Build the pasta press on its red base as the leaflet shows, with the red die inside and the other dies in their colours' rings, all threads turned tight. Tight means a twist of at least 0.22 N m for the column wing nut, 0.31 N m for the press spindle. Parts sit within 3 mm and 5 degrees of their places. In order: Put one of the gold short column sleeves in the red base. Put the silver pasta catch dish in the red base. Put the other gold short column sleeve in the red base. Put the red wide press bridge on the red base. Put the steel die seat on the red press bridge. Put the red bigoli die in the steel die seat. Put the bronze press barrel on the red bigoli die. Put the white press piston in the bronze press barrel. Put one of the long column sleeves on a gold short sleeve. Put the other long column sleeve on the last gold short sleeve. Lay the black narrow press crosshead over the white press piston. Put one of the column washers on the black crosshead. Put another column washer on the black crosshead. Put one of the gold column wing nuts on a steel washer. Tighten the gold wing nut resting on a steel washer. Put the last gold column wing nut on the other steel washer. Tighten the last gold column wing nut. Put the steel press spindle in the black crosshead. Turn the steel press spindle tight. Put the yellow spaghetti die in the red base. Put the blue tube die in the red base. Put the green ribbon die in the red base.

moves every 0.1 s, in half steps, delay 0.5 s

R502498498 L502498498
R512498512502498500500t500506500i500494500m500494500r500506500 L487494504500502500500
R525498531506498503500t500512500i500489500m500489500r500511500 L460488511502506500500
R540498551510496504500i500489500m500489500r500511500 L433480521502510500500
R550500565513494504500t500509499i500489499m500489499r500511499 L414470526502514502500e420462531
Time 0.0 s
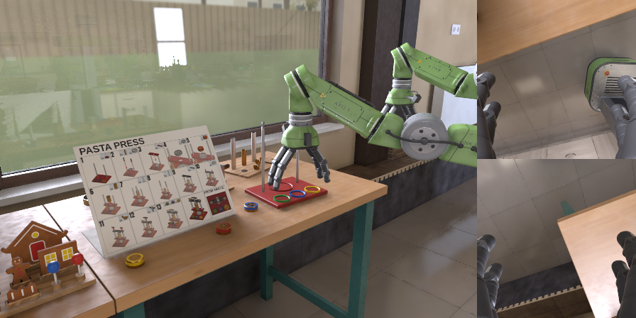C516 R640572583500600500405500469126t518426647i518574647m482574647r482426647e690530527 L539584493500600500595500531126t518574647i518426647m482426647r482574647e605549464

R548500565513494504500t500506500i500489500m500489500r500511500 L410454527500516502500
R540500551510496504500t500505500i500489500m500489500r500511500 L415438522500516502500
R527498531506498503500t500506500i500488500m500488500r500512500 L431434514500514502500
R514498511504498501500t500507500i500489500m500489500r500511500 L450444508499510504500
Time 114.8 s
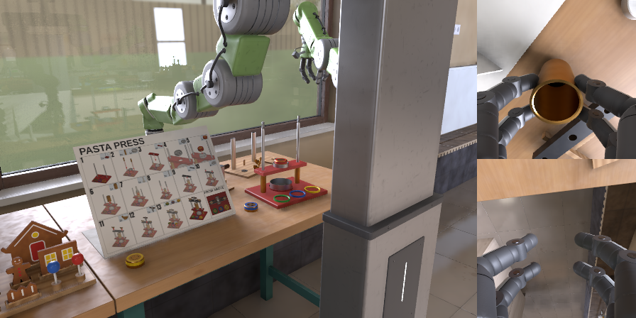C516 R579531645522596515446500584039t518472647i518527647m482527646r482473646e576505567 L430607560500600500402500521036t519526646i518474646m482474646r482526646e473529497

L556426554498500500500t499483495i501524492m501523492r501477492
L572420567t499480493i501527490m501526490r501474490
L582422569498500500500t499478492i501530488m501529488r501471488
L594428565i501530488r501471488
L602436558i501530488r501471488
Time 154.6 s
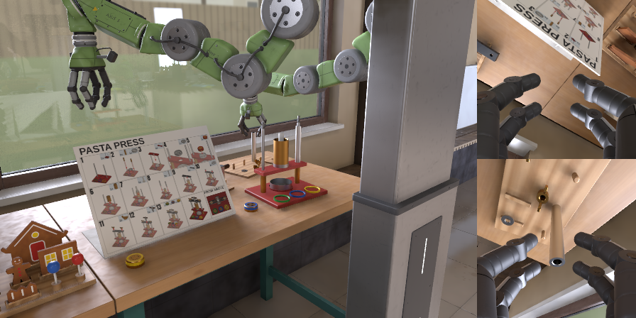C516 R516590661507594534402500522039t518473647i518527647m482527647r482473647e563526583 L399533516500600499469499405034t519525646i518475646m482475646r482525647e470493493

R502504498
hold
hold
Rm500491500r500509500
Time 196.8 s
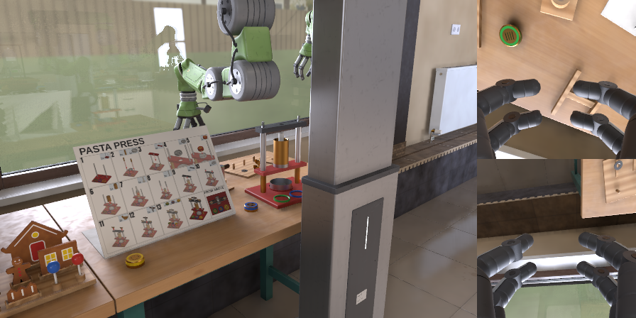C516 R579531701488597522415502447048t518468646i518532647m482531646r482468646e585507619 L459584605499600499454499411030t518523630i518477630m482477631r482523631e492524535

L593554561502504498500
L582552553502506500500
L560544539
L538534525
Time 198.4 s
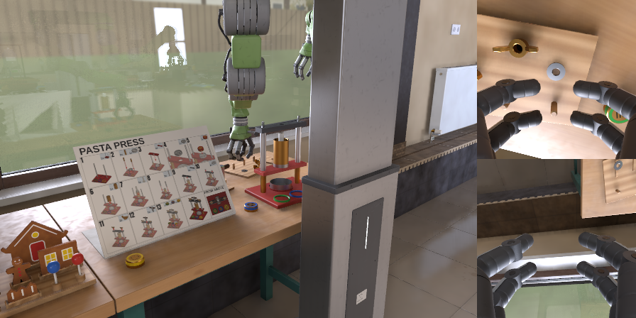C516 R579531701488597522415502447048t518468646i518532647m482531646r482468646e585507619 L502611633500600500446500416030t518523630i518477630m482477631r482523631e504527558

L500524498
L500548500
L500554498
L498544500502498500500
L498532498
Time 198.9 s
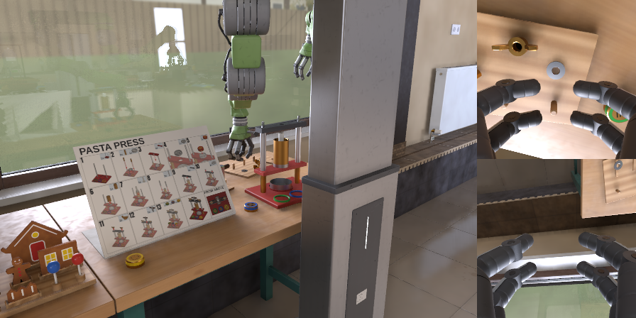C516 R579531701488597522415502447048t518468646i518532647m482531646r482468646e585507618 L501611633500600500447500416030t518523630i518477630m482477631r482523631e504527558

L499518496
L501506496
Re499498504 Le500514498
hold
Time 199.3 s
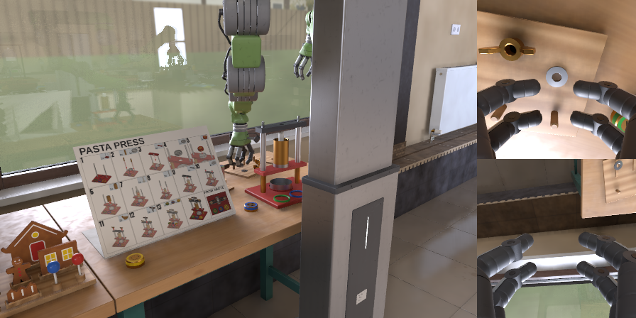C516 R579531701488597522415502447048t518468646i518532647m482531646r482468646e585507619 L502620633500600499447499415030t518523630i518477630m482477631r482523631e504529561

hold
Lt500497500i500502500m500503500r500497500
Lt500495500i500505500m500505500r500495500
hold
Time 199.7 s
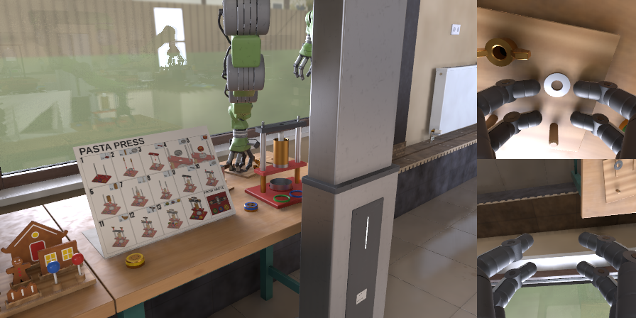C516 R579531701488597522415502447048t518468646i518532647m482531646r482468646e585507618 L501623633500600500447500415030t518523630i518477630m482477631r482523631e504530562

Lt500497500i500505500m500505500r500495500
Lt500498500i500505500m500505500r500495500
Lt500501500i500502500
Li500502499m500502499r500498499
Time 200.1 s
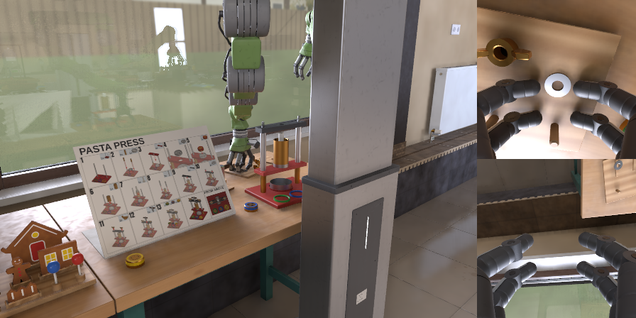C516 R579531701488597522415502447048t518468646i518532647m482531646r482468646e585507618 L501623633500600500447500415028t518522630i518477630m482479630r482522630e504531561

Lt500499499i500504498m500503498r500497498
Lt500498499
Lt500495498i500505498m500504498r500496498
Li500506498m500503499r500497499
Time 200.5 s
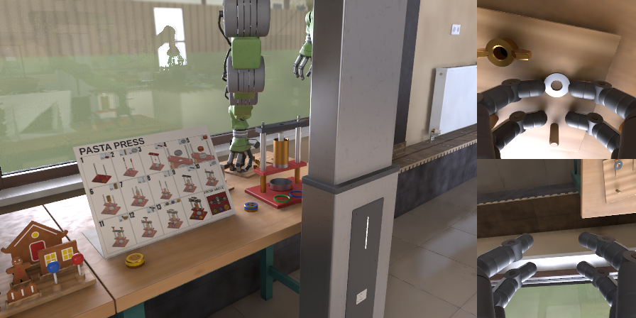C516 R579531701488597522415502447048t518468646i518532647m482531646r482468646e585507618 L501623633500600500447500415020t518518631i518482631m482484631r482516631e504531561

Lm500503499r500497499
Lt500495498i500507497
L501496496t500494498i500508497m500503499r500497499
L503476496500504500500
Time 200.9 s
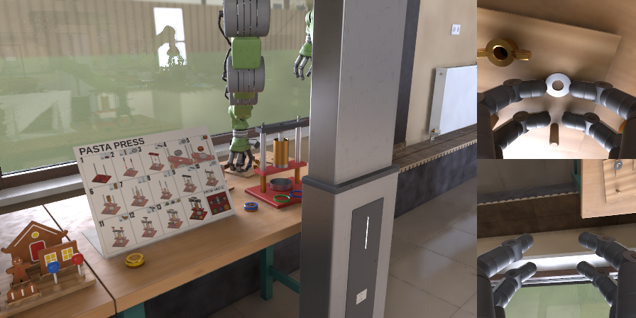C516 R579531701488597522415502447048t518468646i518532647m482531646r482468646e585507618 L501623633500600500447500415020t518519630i518483630m482487629r482513629e504531561

L505448495500506500500t500493497i500511496m500504499r500496499
L513410494500512500500
L522386490500516500500t500494497i500510496m500501500r500499500
L531370487500520500500t500495498i500508497m500498501r500502501
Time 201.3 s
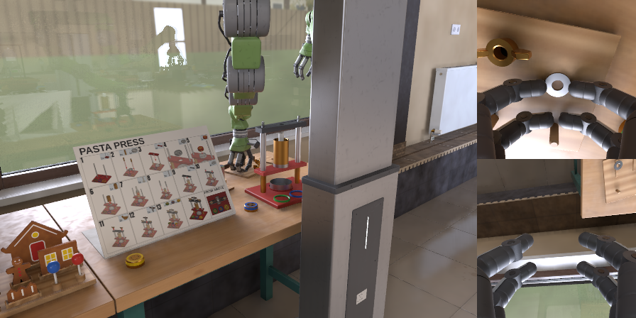C516 R579531701488597522415502447048t518468646i518532647m482531646r482468646e585507618 L501623633500600500447500415020t518518630i518483630m482490628r482510628e504531561

L535366486498520500500t500496498i500507497m500497501r500503501e513462482
L535366486498520500500i500505498m500497502r500503502e512462492
L531376487498520500500t501497499m500497502r500503502
L524402490498516500500i500504498
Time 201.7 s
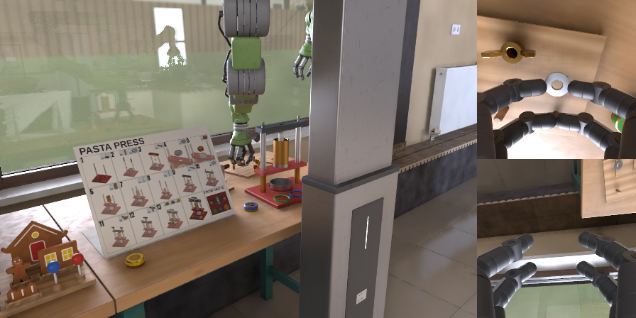C516 R579531701488597522415502447048t518468646i518532647m482531646r482468646e585507618 L503611633500600500442500418019t518518631i518483631m482493627r482507627e505528556

L517430493498510498500t500498499m500498501r500502501
L509462493i500503498
L503486496498502500500m500498501
L501498496r500501500
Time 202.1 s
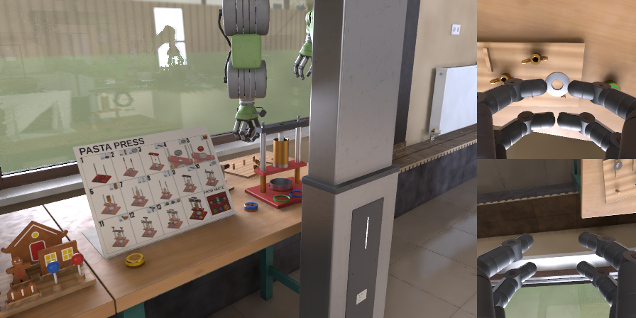C516 R579531701488597522415501447048t518468646i518532647m482531646r482468646e585507618 L510584630500600501431501427019t518518631i518483632m482491629r482510629e507521552

Lm500499500
Lt500497498i500504498m500501499r500499499 B499500500
Lt500496498i500505498m500502499r500498499 B491502500
Li500507497m500503498r500497499 B476505500
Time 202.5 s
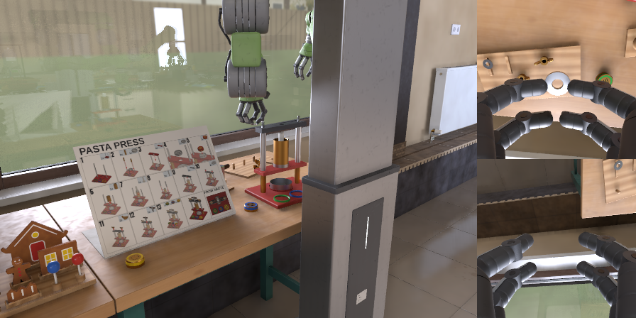C516 R579531701488597522415502447048t518468646i518532647m482531646r482468646e585507618 L513572629501600500427501432019t518518631i518483631m482489630r482512630e508517552

Lt500495497m500504498r500497498 B460508499
Lr500498499 B450510499
Lt501496498m500501500 B448510499
Li500506497r500501500 B454509499
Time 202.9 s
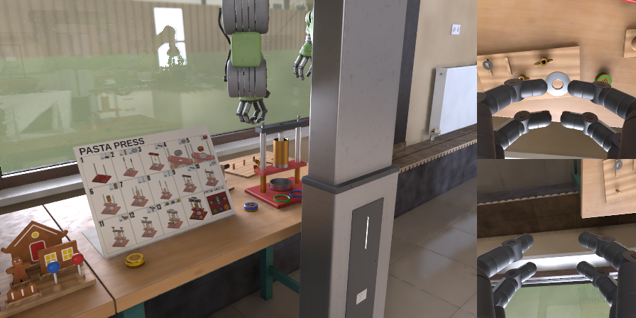C516 R579531701488597522415502447048t518468646i518532647m482531646r482468646e586507617 L513572629500600500427500432019t518518631i518483631m482488630r482512630e509517551

Lm500498501r500502501 B468506499
Lt500497499i500505498 B485503500
Lt500498499i500504498m500497501r500502501
Lr500502501
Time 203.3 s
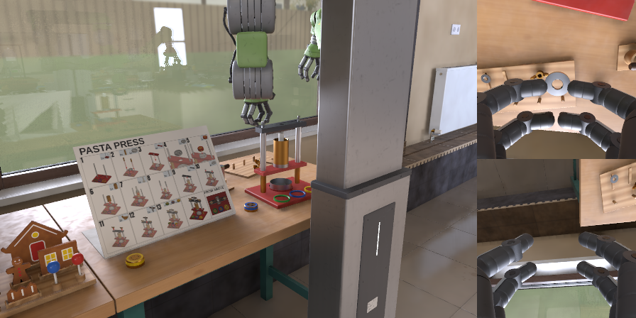C516 R586531686488597522415502447048t518468646i518532647m482531646r482468646e594507600 L521572614500600500427500432019t518518631i518483631m482492628r482509628e517517534

Lm500498501
hold
R508486479
Lt499497498i500505498m500501500r500499500
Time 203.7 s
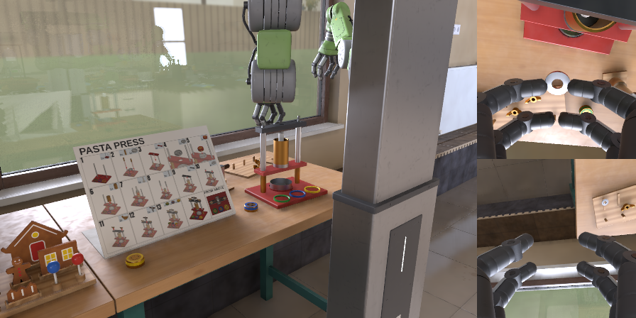C516 R593530672487596523415502447048t518468646i518532647m482531646r482468646e598507593 L528571601500600501426500432018t519518631i518483631m482490629r482510629e521517527

Lm500502499
Lt500496498i500506497r500498499
L495504507
hold
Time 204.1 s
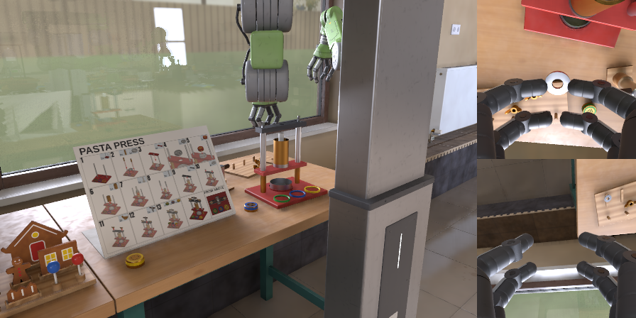C516 R591532677488597522415502447048t518468646i518532647m482531646r482468646e598507593 L525573605501600499427500432019t519518631i518483631m482488630r482512629e521517527

L505486493500504500500
L517462483500512500500t500497498
L532440479500520500500
L550430482500528498500
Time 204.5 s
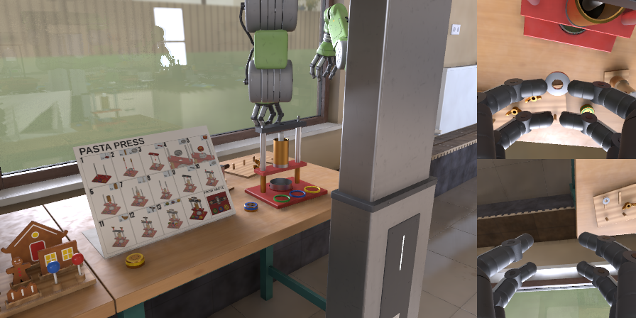C516 R592531675488597523415502447048t518468646i518532647m482531646r482468646e598507593 L526572603500600500426500432019t518518631i518483631m482490629r482511629e521517527

R501498496 L564432483498532498500
L575444478498534500500
L576460472500530500500
L569478465500526500500
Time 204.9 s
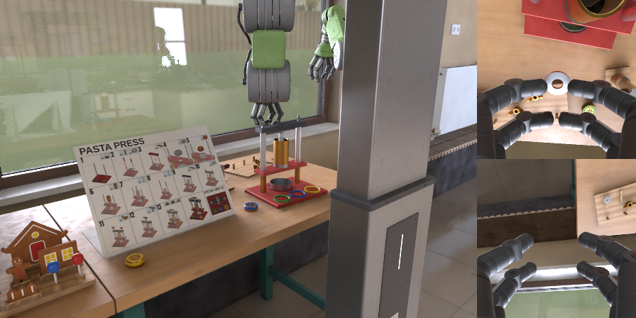C516 R591531676488597522415502447048t518468646i518532647m482531646r482468646e598507593 L528568603500600500423500436019t519518631i518483631m482490629r482510629e522514526

L552496466500522500500
L533512473500518500500
L517516485500510500500
L505510493
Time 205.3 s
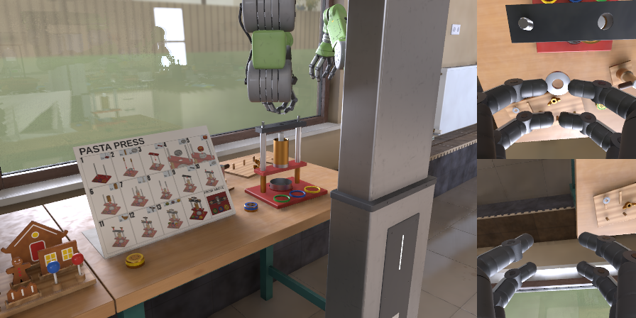C516 R592531675488597522415502447048t518468646i518532647m482531646r482468646e598507593 L542555599500600499411500455019t519518631i518483631m482490629r482510629e527508524

hold
L500500498500500498500
hold
hold
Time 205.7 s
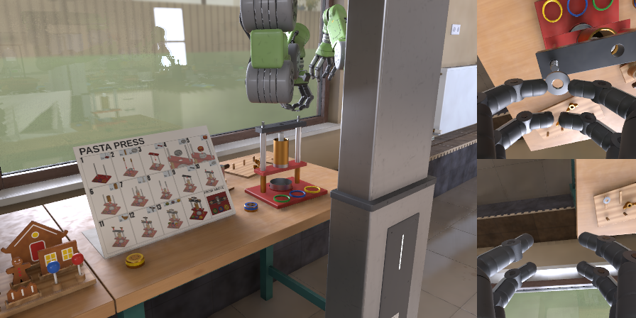C516 R592531675488597522415502447048t518468646i518532647m482531646r482468646e598507593 L551555594500600500405500469019t519518631i518483631m482490629r482510629e530509521

hold
hold
L499498494
Li501506497
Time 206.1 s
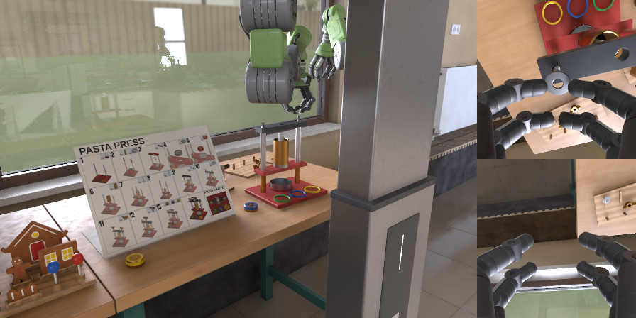C516 R592531675488597522415502447048t518468646i518532647m482531646r482468646e598507593 L552556594501600500405500469019t519518631i518483631m482490629r482510629e530510521

Li501506497
L501498496i501506497
Li501506497
Li501506497
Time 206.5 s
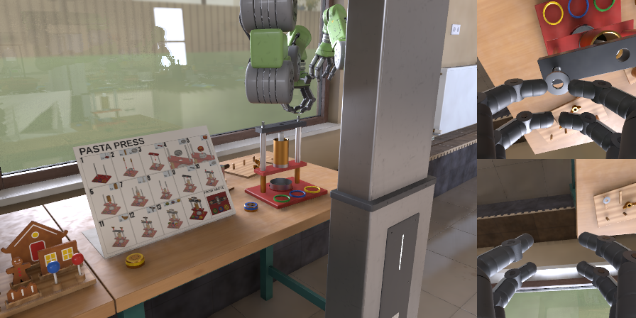C516 R592531675488597522415502447048t518468646i518532647m482531646r482468646e598507593 L552556594501600500405501469019t519518631i518483631m482490629r482510629e530510521

L501502494506500501500i502506497
L503506492510500502500i502506497
L503512492510500502500i502506497
L501514494506500501500i502506497
L499516496504500501500i502506497
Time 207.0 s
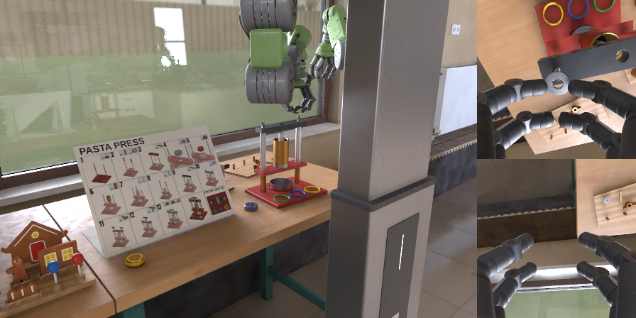C516 R592531675488597522415502447048t518468646i518532647m482531646r482468646e598507593 L552556593501600500405501469019t519518631i518483631m482490629r482510629e530510521

L499518496i502506497
L499522496i502506498
L501520496i502506498
Li502506497
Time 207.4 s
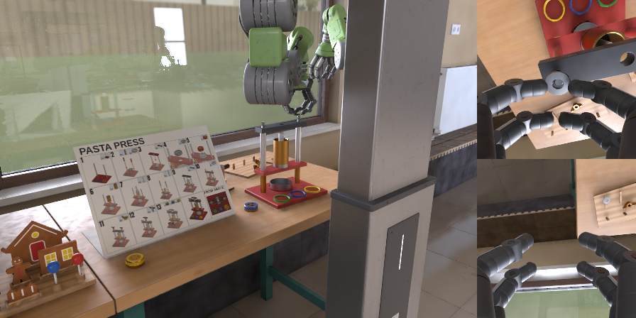C516 R592531675488597522415502447048t518468646i518532647m482531646r482468646e598507593 L552558593500600505405501469019t519518631i518484631m482490629r482510629e530513517

Li502506497
L499500496i502505497
Li502505497
Li502505497
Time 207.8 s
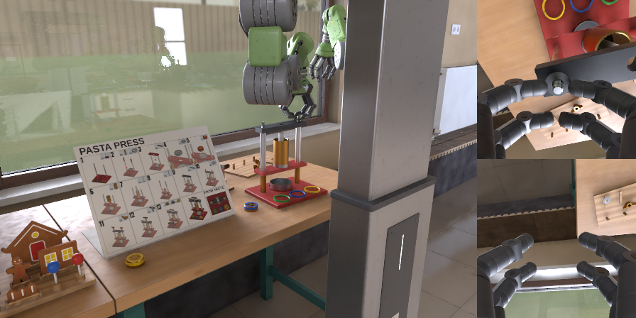C516 R592531675488597522415502447048t518468646i518532647m482531646r482468646e598507593 L552562593500600506405501469019t519518631i518484631m482490629r482510629e530516516

Li502505498
Rt500498501i500502501m500503501r500498501 Li502505498
Rt500488503i500512503m500513503r500488503 Li502505498
Rt500473503i500527503m500528503r500473503 Li502505498
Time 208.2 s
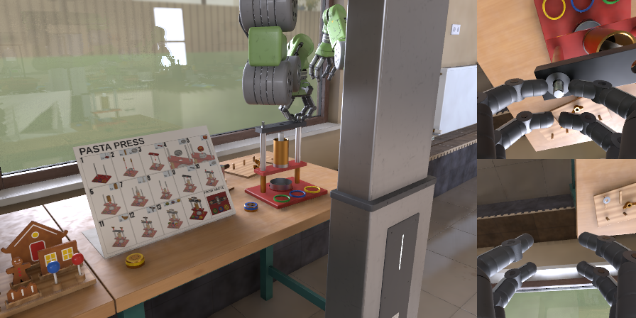C516 R592531675488597522415502447048t518468646i518532647m482531646r482468646e598507593 L552563593500600506405501469019t519518631i518484631m482490629r482510629e530516516

Rt500467501i500536500m500535501r500464500 Li502505498
Rt500472498i500531497m500531497r500469497 Li502505498
Rt500484497 Li502505498
Rt500490498 Li502505498
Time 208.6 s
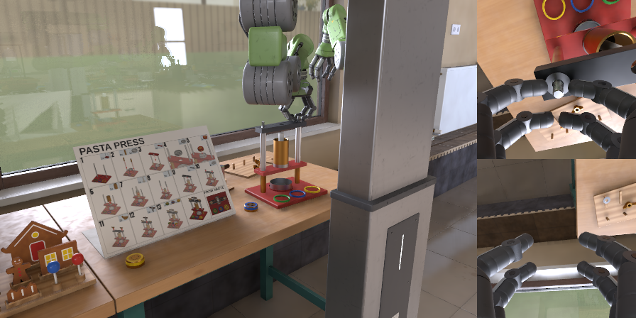C516 R592531675488597522415502447054t518465647i518535648m482535647r482465648e598507593 L552563593500600506405501469019t519518631i518484631m482490629r482510629e530516516

Rt500495499m500503499 Li502505498
Rt500498500 Li502505498
Rt500505500i500498500m500497500r500503500 Lt500497499i501504498
Rt500510500i500492500m500491500r500508500 Lt500499500i500501500
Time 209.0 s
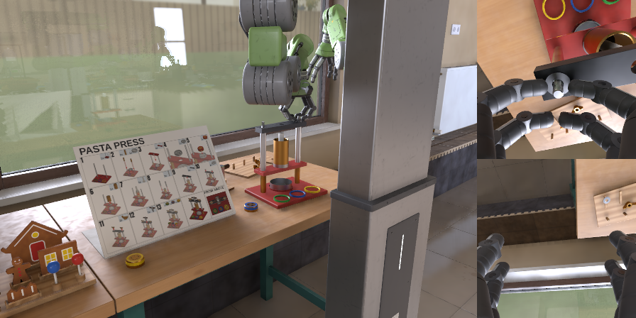C516 R592531675488597522415502447125t518430648i518571648m482571647r482429647e598507593 L552563593500600506405501469019t519518631i518484631m482490629r482510629e530516516

Rt500512499i500489500m500488500r500512500 Lt500501500i500499500m500499500r500501500
Rt500510500i500489500m500488500r500511500 Lt500502500i500498500m500498500r500502500
Rt500507500i500490500m500488500r500511500 Lt500503500i500497500m500497500r500503500
Rt500506500i500490500m500488500r500511500 Lt500505500i500494500m500490501r500509501
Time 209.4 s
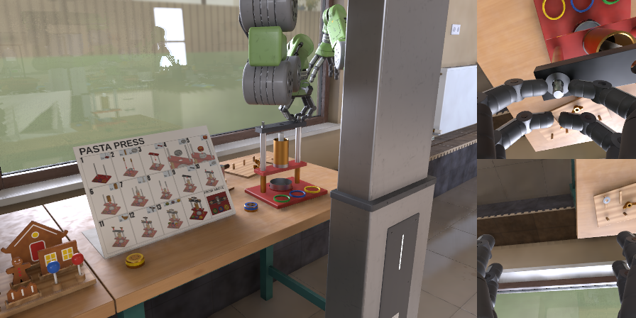C516 R592531675488597522415502447126t518426647i518573647m482573646r482427647e598507593 L552563593500600506405501469019t519518631i518484631m482490629r482510629e530516516

Rt500505500i500489500m500488500r500511500 Lm500489502r500510502
Rt500506500i500490500m500488499r500511500 Lm500491501r500509501
Rt500507499i500489498m500488494r500511496 Lm500495501r500506501
Rt500508500i500489494m500488489r500511492 Lt500499500
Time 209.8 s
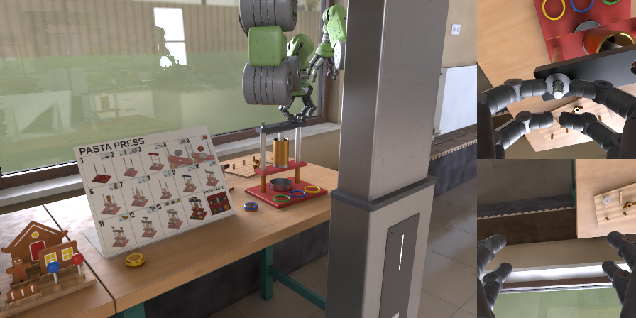C516 R592531675488597522415502447104t518440647i518560647m482559647r482441647e598507593 L552563593500600506405501469022t519520631i518482631m482489629r482512629e530516516

Rt500508499i500488489m500487485r500512486
Rt500509497i500488486m500489489r500512487 Lm500499500
Rt500509493i500489489m500489494r500511491
Rt500509490i500490494m500492498r500511496
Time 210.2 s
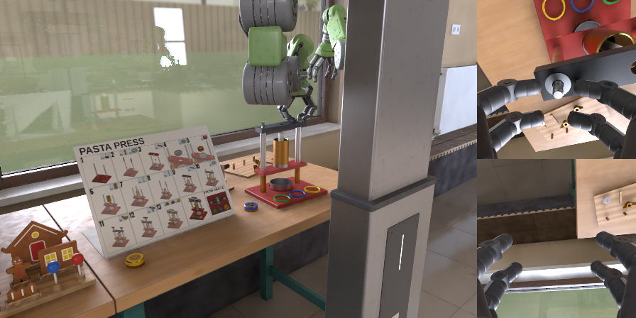C516 R592531675488597522415502447084t518447647i518548647m482544645r482454646e598507593 L552563593500600506405501469031t519524631i518477631m482478630r482522630e530516516

Rt500512487i500491498m500495500r500504499
Rt500511490i500494499m500497500r500505500
Rt500509494
Rt500506498r500502500
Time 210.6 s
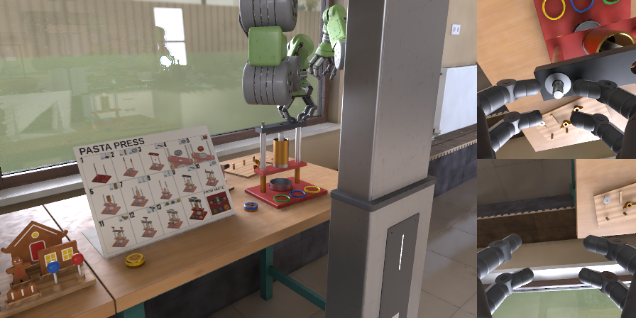C516 R592531675488597522415502447057t518459644i518532633m482529631r482470632e598507593 L552563593500600506405501469030t519523631i518477631m482477631r482523630e530516516

Rt500505500
Rt500501500i500492497m500492497r500508497
R497502495t500502500i500499500m500499500r500501500
R485520491498500500500m500501500r500499500
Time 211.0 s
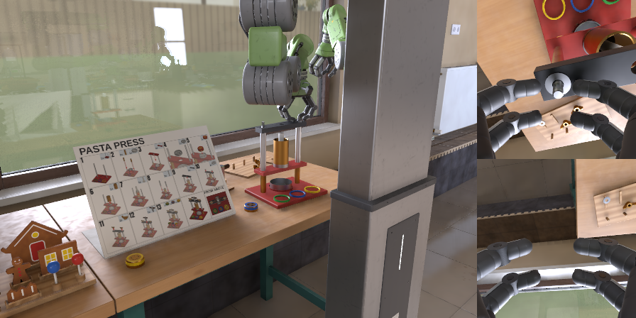C516 R592531675488597522415502447036t518472631i518524631m482524631r482476631e598507593 L552563593500600506405501469029t519523631i518477631m482477631r482523630e530516516

R469544489496502497500i500504501 L500494498
R450574483494502497500 L500474498
R437594479493502495500 L498452498
R431606474491502494500e479538490 L492440497e501474508
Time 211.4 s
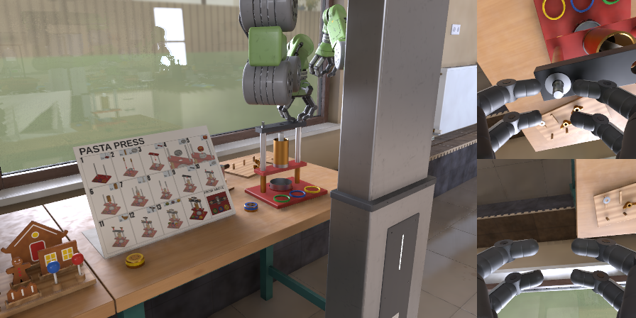C516 R592531675488597522415502447028t518475631i518519629m482519629r482481629e598507593 L552563593500600506405501469029t519523631i518477631m482477631r482523630e530516516

R429608474491504494500 L481444495502496500500e497484506
R429608474492504497500e482528489 L455464490504488503500e487508496
R431610474492504497500e484512489 L423490485506480503500e475528481
R429604476492502497500e486494489 L394502480510474504500e464542472
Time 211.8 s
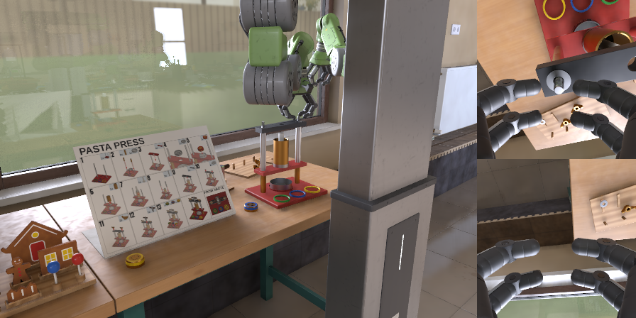C516 R583545673490598519415501448030t518477630i518523630m482523630r482477630e593515590 L552558593500600506405502469029t519523631i518477631m482477631r482523630e530514517

R427610473491502494500e483496495 L375512472509472506500e460546463
R429608476491504494500e481496503 L368510465509470508500e461538457
R431608478493504495500e480496509 L367504459509468510500e465528455
R437606479492502497500 L370498453507468509500
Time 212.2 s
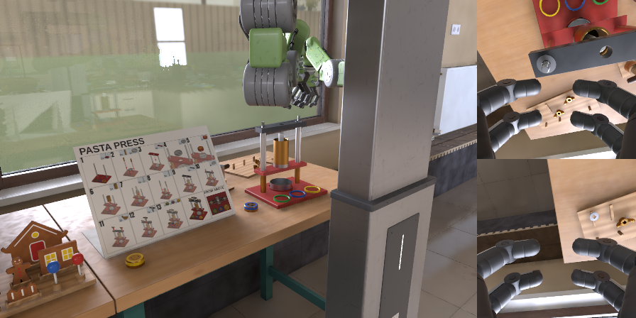C516 R569568668494599512413501450030t518477630i518523630m482523630r482477630e587521586 L544551592498600509407502462029t519523631i518477631m482477631r482523630e527514515

R444598482492502497500 L373496450507468507500
R462578487494502497500 L373490446505468507500
R477554492496502499500 L374490444503468507500
R491528494 L374488442501468506500
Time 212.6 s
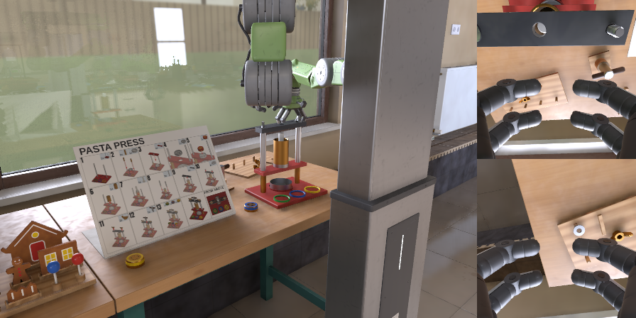C516 R554591663498600505412501452030t518477630i518523630m482523630r482477630e580520587 L517552586492599515417502444029t519523631i518477631m482477631r482523630e519522506

L374488440501468506500
L376484440499468504500
L376484440500468502500
L376484440498468500500
